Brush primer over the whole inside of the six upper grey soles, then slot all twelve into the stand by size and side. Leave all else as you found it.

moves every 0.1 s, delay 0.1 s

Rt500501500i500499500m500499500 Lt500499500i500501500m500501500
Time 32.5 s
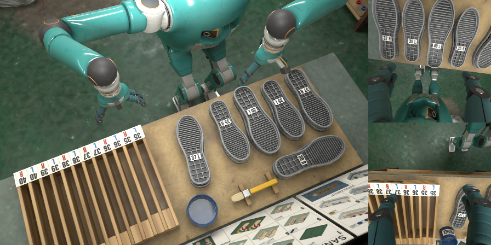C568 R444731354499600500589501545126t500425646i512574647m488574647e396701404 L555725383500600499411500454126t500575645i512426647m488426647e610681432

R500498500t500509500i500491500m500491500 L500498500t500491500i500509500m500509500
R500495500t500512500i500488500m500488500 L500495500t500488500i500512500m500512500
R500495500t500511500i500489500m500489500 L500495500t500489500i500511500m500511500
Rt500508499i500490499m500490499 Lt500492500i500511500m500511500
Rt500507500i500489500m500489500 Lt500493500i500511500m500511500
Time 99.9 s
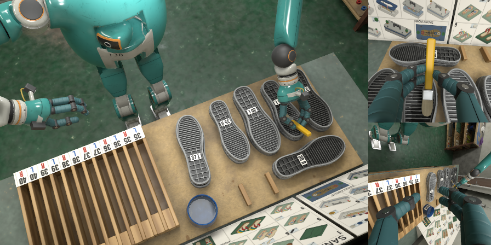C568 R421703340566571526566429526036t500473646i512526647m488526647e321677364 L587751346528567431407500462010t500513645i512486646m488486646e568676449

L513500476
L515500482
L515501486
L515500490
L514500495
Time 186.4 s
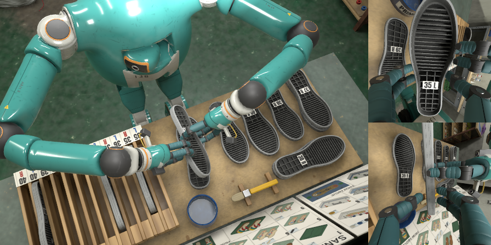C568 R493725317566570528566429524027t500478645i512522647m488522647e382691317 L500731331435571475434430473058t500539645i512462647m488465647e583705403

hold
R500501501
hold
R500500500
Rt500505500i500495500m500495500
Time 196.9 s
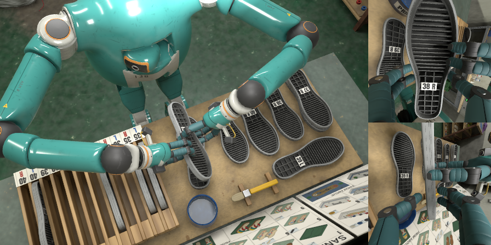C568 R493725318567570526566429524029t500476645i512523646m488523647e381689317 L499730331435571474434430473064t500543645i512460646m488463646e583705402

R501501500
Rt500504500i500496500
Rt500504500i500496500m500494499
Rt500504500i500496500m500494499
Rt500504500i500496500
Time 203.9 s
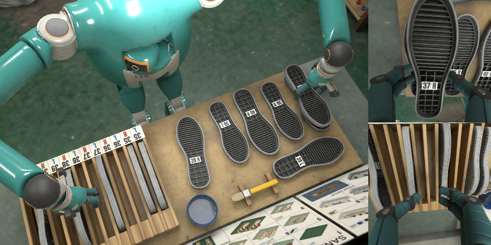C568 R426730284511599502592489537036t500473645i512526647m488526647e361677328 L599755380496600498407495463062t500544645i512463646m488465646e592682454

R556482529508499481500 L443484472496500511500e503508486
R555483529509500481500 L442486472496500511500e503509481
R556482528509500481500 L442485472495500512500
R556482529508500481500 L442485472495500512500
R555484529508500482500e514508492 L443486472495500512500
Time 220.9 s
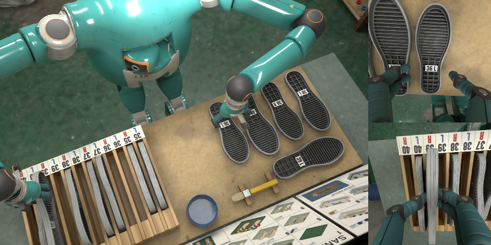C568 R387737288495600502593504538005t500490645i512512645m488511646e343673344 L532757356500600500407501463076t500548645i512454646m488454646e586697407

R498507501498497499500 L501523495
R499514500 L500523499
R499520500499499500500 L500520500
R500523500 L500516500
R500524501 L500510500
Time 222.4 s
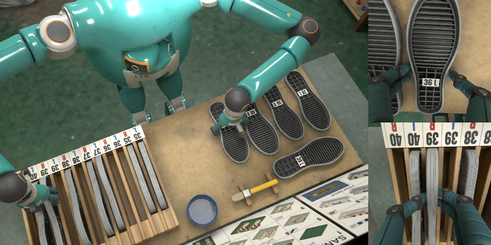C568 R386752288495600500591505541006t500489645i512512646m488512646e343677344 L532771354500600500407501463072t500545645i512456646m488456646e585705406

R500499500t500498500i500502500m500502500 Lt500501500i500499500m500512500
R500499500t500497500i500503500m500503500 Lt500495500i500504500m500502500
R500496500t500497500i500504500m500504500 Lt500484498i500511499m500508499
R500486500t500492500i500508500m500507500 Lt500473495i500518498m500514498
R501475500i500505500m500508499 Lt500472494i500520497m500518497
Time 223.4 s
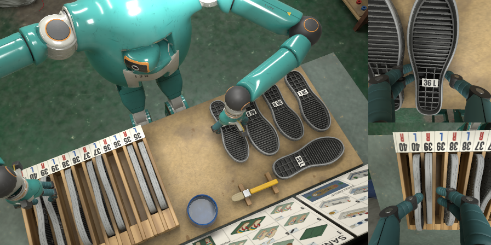C568 R391736289499600501591501541026t500479645i512521647m488522646e343673345 L531767354499600500407499463060t500538645i512460647m488463647e585704406

R557485515506501487500 L474461482493500518500
R560486515506501485500 L466460477491500523500
R560486515506501485500 L462461474490499526500
R560486515506501485500 L459461473489500527500
R560486515506501485500e518502484 L460463474489500527500
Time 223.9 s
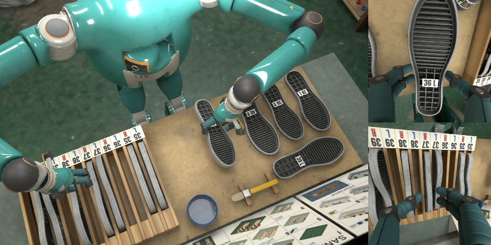C568 R425727298525596512588472538026t500478645i512521647m488521647e352674335 L514744342462591485416459466059t500538645i512461647m488463647e585701406

R560487515506501486500e521502483 L467469478491500523500
R560486516506501486500e522504483 L475476483493499518500
R561486516505501485500e522506484 L485486490496500511500
R560487515505501485500e523508484 L494495496
R560487515506501485500e525509484 L499498499499500501500
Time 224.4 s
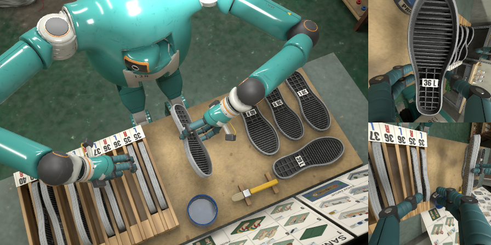C568 R458719306550584520578446532026t500478645i512521647m488521647e364676326 L499731333435572475433430473059t500538645i512461647m488463647e583706404

R558489515506501486500e527510484
R552497514504500489500e526510486
R542507512502500492500e523511489
R528511509
R515512506
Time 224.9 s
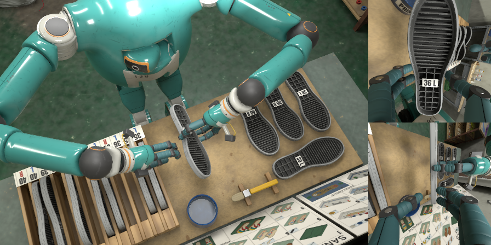C568 R484717313564572526567430527026t500478645i512521647m488521647e376681320 L499730333435571475434430474059t500538645i512461647m488463647e583706404

R506509503
hold
R500500500
hold
R500500500501500500500t500498500i500502500m500502500
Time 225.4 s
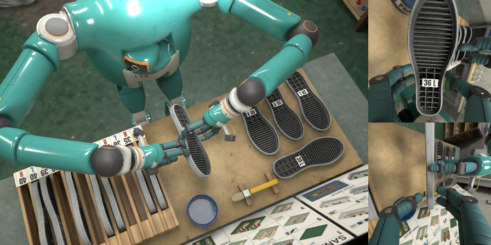C568 R489720315565571526566430527026t500478645i512521647m488521647e379683319 L499730333435571475434430474059t500538645i512461647m488463647e583706404

R501501500 L500500500
R503503501501500501500
R505505502502500501500
R508507503502500501500
R511511503501500501500
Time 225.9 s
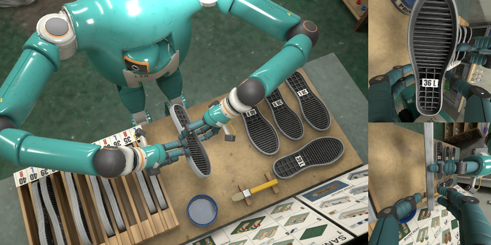C568 R490721316565571528567430525030t500476645i512523647m488523647e381684318 L499731333435571474434430474059t500538645i512461647m488463647e583706404

R512512504
R509510504
R506507503
hold
hold
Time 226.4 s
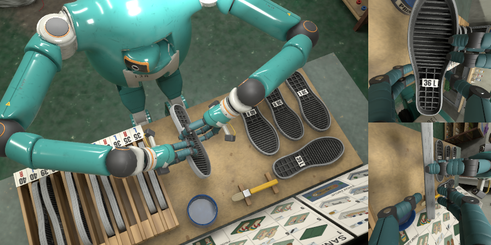C568 R495726317564571528567430525030t500476645i512523647m488523647e385686317 L499731333435571475434430474059t500538645i512461647m488463647e583706404

hold
R500500501t500504500i500494500m500494500
hold
Rt500504501i500494500m500494500
R501501500t500504500i500494499m500494499
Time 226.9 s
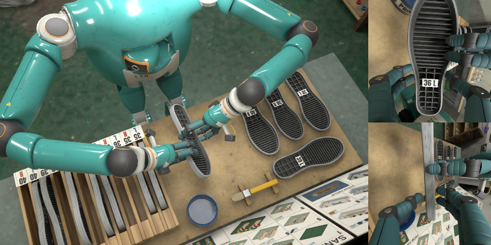C568 R495726317564571528567430525024t500478645i512519647m488519647e385686317 L499731333435571475434430474059t500538645i512461647m488463647e583706404

Rt500505500i500494500m500494500
R500500500t500506500i500494500m500494500
Rt500505500i500499500m500495500
Rt500504498i500495498m500497498
Rt500513493i500488494m500491495
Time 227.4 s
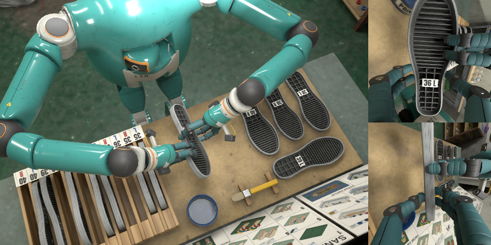C568 R495727317564571528567430525013t500484646i512515648m488512647e385686317 L499731333435571475434430474059t500538645i512461647m488463647e583706404

Rt500521489i500481491m500485492
Rt500522488i500481491m500484492
Rt500521490i500481492
Rm500485494 Lt500481496i500515498m500514497
Lt500494499i500505499m500505499
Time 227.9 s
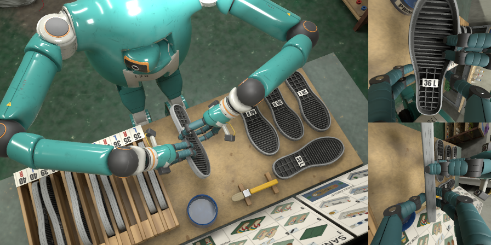C568 R495727318564572528567430525007t500487644i512512646m488510645e385686317 L499730333435571475433430474058t500538645i512462646m488464646e583706404

Lt500501500i500499500m500499500
L501499501t500502500i500497500m500497500
L502497501t500502500i500496500m500496500
R498499499500500501500 L509491504500500500500t500502500i500496500m500496500
R494499497499500503500 L519487508501500498500t500511500i500489500m500486500
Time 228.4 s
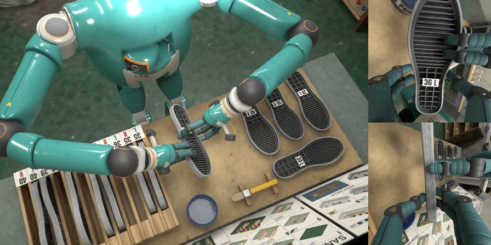C568 R495727317564572528567430525005t500488644i512510645m488509645e385686317 L500730333435572475433430474066t500543645i512458646m488461646e584705405

R479497490494501510500e494481503 L531496515503500493500t500513500i500488500m500486500
R463494482488501517500i500486493e490470506 L540511521505500487500t500510500i500491500m500489500
R452492476484501523500e490467508 L546522525507500483500t500504500
R447491473483502526500e493469509 L548528526508501481500
R445492472483502527500e495472509 L549532526508501480500
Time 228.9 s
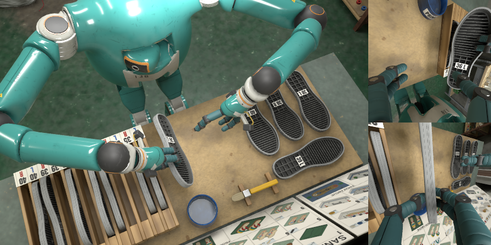C568 R477725308541590512584457534005t500487644i512510645m488510645e381672320 L520734343451585481421448468090t500555645i512447646m488447647e590698417

R446494473483501527500e498478507 L548532526508500479500
R455503477486501523500e499487504 L548533527509500479500
R467511482489501517500 L547531526508500480500
R481521490494501510500 L544528523507500481500
R493527497 L538524520506500484500
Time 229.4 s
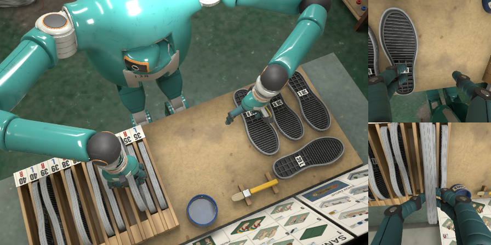C568 R454725296506599488593499537005t500487644i512510645m488510645e379666322 L544750357483598494409481464090t500555645i512447646m488447647e592695425

R498523499499500501500 L525517514504500489500
R500515500 L513509507502500494500
L505503502
R500502500 L501501501501500499500
R500500500
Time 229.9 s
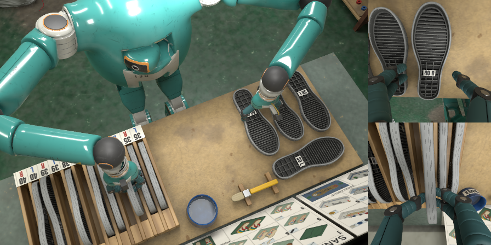C568 R452735295502599485593504537005t500487644i512510645m488510645e379670321 L557758363500600500407500463090t500555645i512447646m488447647e593694428

hold
hold
hold
R500501500500501501500 L500504499
R499504500499502501500 L499509499
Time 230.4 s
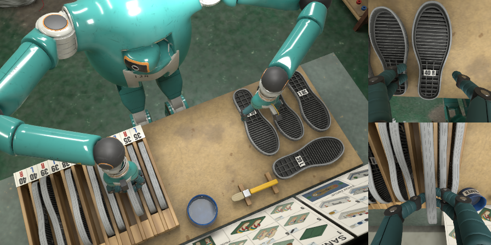C568 R452735295502599485593504537005t500487644i512510645m488510645e379670321 L557758363501600501407501463090t500555645i512447646m488447647e593694428

R499510500 L499517498
R500517500499501500500 L500522498
R500523500 L500523499
R500525500e503509497 L500520500
R500522501e502506498 L500515500
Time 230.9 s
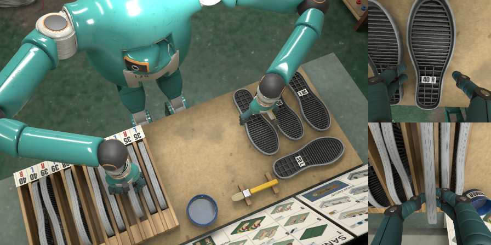C568 R452744295501599484594505534005t500487644i512510645m488510645e380674320 L556768362500600501407501463090t500555645i512447646m488447647e592700427

R500517502 L500509500
R499511502 L500504500
R499505502
R499501501
hold
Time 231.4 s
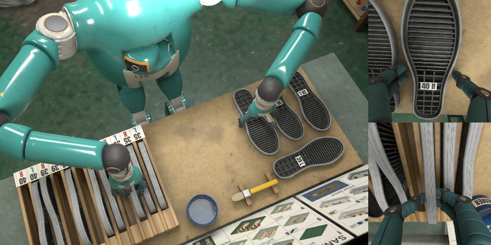C568 R452750296501599483594505535005t500487644i512510645m488510645e380676319 L556771362500600501407501463090t500555645i512447646m488447647e592701427

hold
hold
Rt500510496i500492497m500493497 L500501500t500488500i500509500m500508500
R500499501t500501500i500499500m500499500 Lt500485500i500513500m500512500
Rt500499500i500501500m500501500 Li500512500m500512500
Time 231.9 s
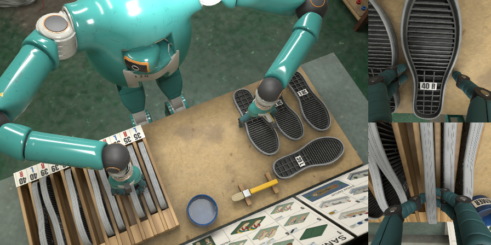C568 R452750296501599483594505535006t500487644i512510645m488510645e380676319 L556771362500600501407501463087t500553646i512448646m488448647e592702427

R500499500t500498500i500503500m500503500 Lt500505500i500500501m500512500
R500498500t500497500i500504500m500504500 Lt500501500i500504500m500503500
R500496500t500494500i500508500m500508500 Lt500489500i500511500m500509500
R500486500t500493500i500509500m500508501 Lt500476497i500519498m500514498
R500475500t500496500i500509500 Lt500473496i500519498m500516498
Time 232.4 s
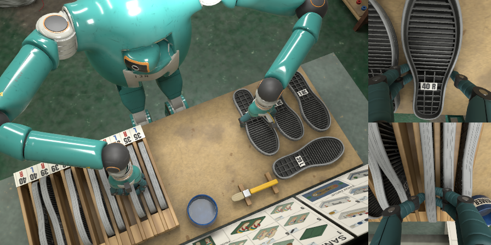C568 R452749296501599484594505535018t500481645i512517646m488516646e380675320 L556771362500600501407501463074t500548646i512455647m488458647e592702427

R503467502502500498500i500504501 L500496500t500472495i500523497m500520497
R508465505504499494500i500501501 L499490500t500472495i500524497m500521497
R519464510508498486500 L497479498499500501500m500522497
R529466515513498478500t500500501i500499500m500501500e490497505 L492470495498500503500e501485499
R537467519517497473500e490502503 L479467488497500508500e500487494
